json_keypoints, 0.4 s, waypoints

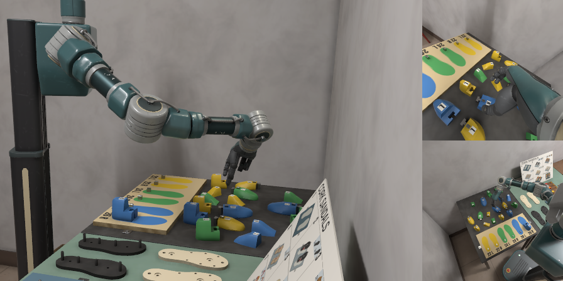R 532 -191 127, -29 5 -95, 18 98 0, 66, tips 15 6 124, 24 87 125, 7 87 125, -10 41 66, -22 39 59. Base. Camera 260 -1413 511, 17 96 -21, 99 -16 4
{"arm": {"points": [567.1, -197.8, 241.7, 524.2, -233.6, 127.2, 539.6, -149.1, 127.2], "thumb": [14.9, 6.2, 124.4], "index": [23.7, 87.1, 125.2], "middle": [6.8, 87.2, 124.8], "ring": [-9.8, 40.5, 65.6], "little": [-21.7, 38.9, 59.3]}, "base": [0.0, 0.0, 0.000]}

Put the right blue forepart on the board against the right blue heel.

{"arm": {"points": [569.1, -200.2, 132.4, 525.9, -235.8, 17.9, 541.4, -151.3, 18.0], "thumb": [14.9, 6.5, 123.6], "index": [23.6, 86.6, 125.2], "ring": [-10.0, 40.6, 64.9], "little": [-21.1, 39.7, 58.5]}, "base": [0.3, -0.1, 0.000]}
